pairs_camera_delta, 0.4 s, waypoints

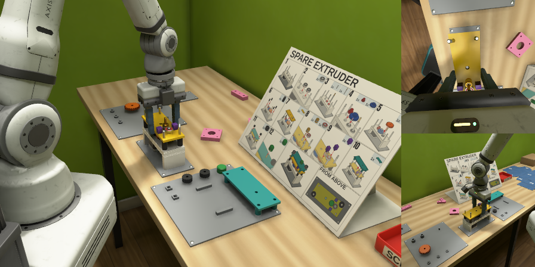R -96 -20 1034, 0 88 48, 89 -22 40, 57. Base. Camera 568, 0 -88 -48

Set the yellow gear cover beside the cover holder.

position x=+0 y=-31 z=-17 rotation rx=-0.1 ry=-0.6 rz=-0.5 grip=-10 | base forward=+0 left=+0 turn_left=+0.0
